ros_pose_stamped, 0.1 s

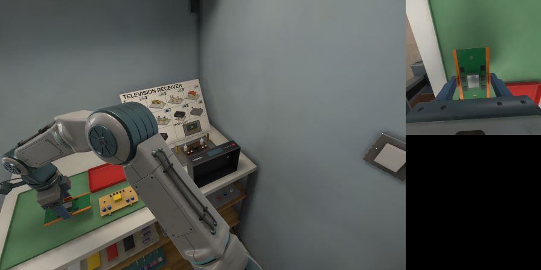R 519 341 926, 0 -1 -100, 100 1 0, 71. Base. Camera -1 109 1484, 69 -39 -61, -49 -87 0
pose: {position: {x: 0.5187, y: 0.3407, z: 0.9262}, orientation: {x: 0.704, y: 0.710, z: -0.003, w: 0.002}}
gripper: {position: 0.0713}
base: {forward: 0.0000, left: 0.0000, turn_left: 0.000}

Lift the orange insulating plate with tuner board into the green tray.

pose: {position: {x: 0.5186, y: 0.3403, z: 0.8864}, orientation: {x: 0.704, y: 0.710, z: 0.001, w: 0.001}}
gripper: {position: 0.0685}
base: {forward: 0.0001, left: 0.0000, turn_left: 0.000}
